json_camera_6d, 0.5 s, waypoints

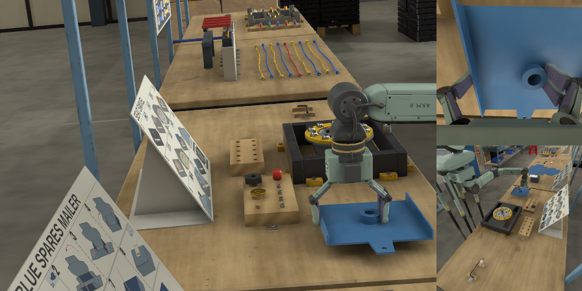R 263 152 1403, 7 95 30, 100 -7 -1, 119. Base. Camera 614, -9 -95 -29
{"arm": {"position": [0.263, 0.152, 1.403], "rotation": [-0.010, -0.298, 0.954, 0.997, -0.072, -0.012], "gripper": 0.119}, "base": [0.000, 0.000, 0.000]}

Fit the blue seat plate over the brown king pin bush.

{"arm": {"position": [0.281, 0.026, 1.547], "rotation": [-0.568, -0.192, 0.801, 0.817, -0.247, 0.520], "gripper": 0.110}, "base": [0.000, 0.000, 0.000]}
